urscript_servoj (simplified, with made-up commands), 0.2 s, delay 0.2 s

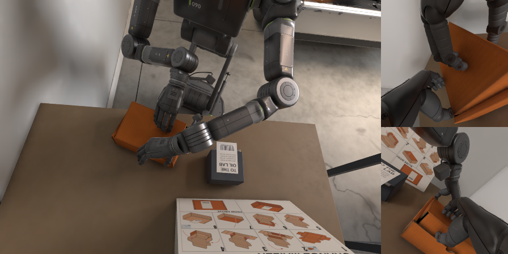R joints 42 4 -58 109 -12 -90 51, 492 52 904, 37 1 -93, 92 12 36, 46, tips 15 17 124, 21 78 125, 4 79 125, -13 76 121, -27 77 109. L joints 72 24 -69 67 87 -54 -58, 624 62 874, 33 0 -94, -9 100 -3, 58, tips 14 -11 124, 20 -83 125, 4 -84 125, -12 -85 122, -28 -87 110. Torso joints 277. Base. Camera 781 181 1570, -42 -8 -90, -39 91 10
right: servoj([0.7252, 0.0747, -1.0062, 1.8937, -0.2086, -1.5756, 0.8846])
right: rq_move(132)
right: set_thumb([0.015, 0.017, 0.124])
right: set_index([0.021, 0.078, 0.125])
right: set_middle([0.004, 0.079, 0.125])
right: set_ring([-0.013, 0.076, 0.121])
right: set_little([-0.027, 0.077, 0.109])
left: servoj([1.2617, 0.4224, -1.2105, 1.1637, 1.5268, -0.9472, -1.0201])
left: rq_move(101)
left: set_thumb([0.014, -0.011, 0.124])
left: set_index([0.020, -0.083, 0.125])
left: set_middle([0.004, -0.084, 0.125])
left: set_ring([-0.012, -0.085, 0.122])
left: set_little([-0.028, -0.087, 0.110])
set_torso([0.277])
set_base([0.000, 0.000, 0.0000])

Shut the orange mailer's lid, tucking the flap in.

right: servoj([0.7366, 0.0338, -0.9263, 1.8302, -0.0168, -1.6792, 0.8322])
right: rq_move(193)
right: set_thumb([0.015, 0.027, 0.123])
right: set_index([0.021, 0.074, 0.125])
right: set_middle([0.004, 0.075, 0.126])
right: set_ring([-0.013, 0.073, 0.121])
right: set_little([-0.027, 0.074, 0.109])
left: servoj([1.2606, 0.4241, -1.2114, 1.1672, 1.5259, -0.9472, -1.0186])
left: rq_move(100)
left: set_thumb([0.015, -0.010, 0.124])
left: set_index([0.021, -0.083, 0.125])
